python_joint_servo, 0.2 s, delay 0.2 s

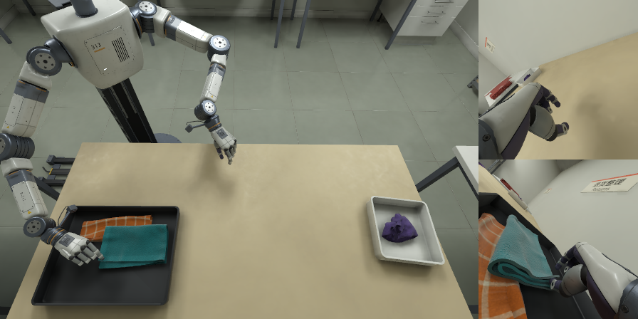R joints 26 54 -31 56 -25 31 70, 655 -506 49, 63 11 -77, 69 38 62, 10, tips 15 29 124, 15 64 125, 6 44 74, -10 40 66, -21 39 60. L joints 73 30 -91 85 24 -52 81, 704 86 112, 28 -12 -95, -96 0 -28, 22, tips 15 -21 124, 15 -73 125, 7 -43 74, -10 -40 66, -21 -39 60. Torso joints 719. Base. Camera 1132 -286 992, -37 39 -84, 71 70 2
right.servo_j([0.446, 0.947, -0.533, 0.969, -0.442, 0.539, 1.219])
right.gripper.move(0.010)
right.move_thumb(0.015, 0.029, 0.124)
right.move_index(0.015, 0.064, 0.125)
right.move_middle(0.006, 0.044, 0.074)
right.move_ring(-0.010, 0.040, 0.066)
right.move_little(-0.021, 0.039, 0.060)
left.servo_j([1.274, 0.516, -1.588, 1.482, 0.427, -0.907, 1.419])
left.gripper.move(0.022)
left.move_thumb(0.015, -0.021, 0.124)
left.move_index(0.015, -0.073, 0.125)
left.move_middle(0.007, -0.043, 0.074)
left.move_ring(-0.010, -0.040, 0.066)
left.move_little(-0.021, -0.039, 0.060)
torso.move(0.719)
base.move(0.000, 0.000, 0.000)

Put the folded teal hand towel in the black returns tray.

right.servo_j([0.481, 0.929, -0.558, 0.954, -0.458, 0.527, 1.230])
right.move_middle(0.006, 0.043, 0.074)
right.move_ring(-0.010, 0.040, 0.065)
right.move_little(-0.021, 0.039, 0.059)
left.move_index(0.015, -0.072, 0.125)
left.move_middle(0.006, -0.043, 0.074)
